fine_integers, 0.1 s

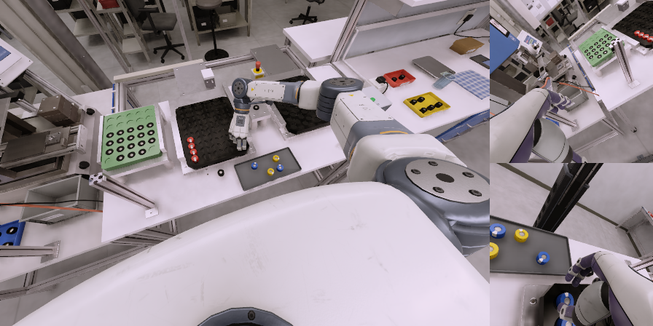R 505 -187 938, 1 0 -100, -84 54 -1, 35, tips 15 22 124, 24 72 125, 6 72 125, -10 40 66, -21 39 59. L 164 496 1257, 0 0 -100, -100 0 0, 96, tips 15 12 123, 21 -106 124, 4 -106 125, -13 -107 122, -28 -104 102. Base. Head -23 62. Camera 110 -25 1537, 43 -19 -88, -39 -92 0
50503,-18710,93756,-14967,27525,-108,3469,1523,2246,12448,2362,7214,12500,621,7216,12535,-986,4026,6573,-2126,3924,5945,16362,49560,125672,22220,-22201,-4,9600,1502,1197,12309,2112,-10565,12424,397,-10618,12530,-1257,-10692,12154,-2815,-10437,10222,0,0,0,-4039,10780

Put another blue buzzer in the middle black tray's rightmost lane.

47932,-19086,93387,-20540,23819,-25,3576,1537,2128,12469,2362,7190,12495,620,7228,12544,-993,3973,6538,-2109,3929,5963,16312,49547,125684,22225,-22200,1,9600,1502,1195,12310,2112,-10562,12425,397,-10616,12531,-1257,-10692,12153,-2815,-10436,10223,0,22,-3,-4011,10766
